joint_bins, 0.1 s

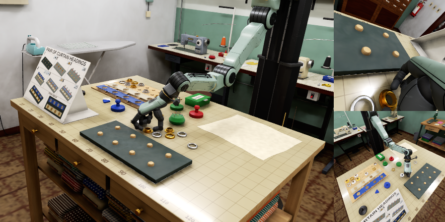R joints -17 42 59 -26 -74 47, 809 152 2, 0 0 -100, 88 -47 0, 25, tips 22 25 129, 23 86 130, 8 53 79, -13 50 70. Torso joints 652. Base. Camera 1356 1239 595, -47 -80 -37, -87 48 7

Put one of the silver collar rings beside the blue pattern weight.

128 129 138 129 119 123 61 128 128 128 128 128 128 128 129 128 128 128 129 128 128 128 128
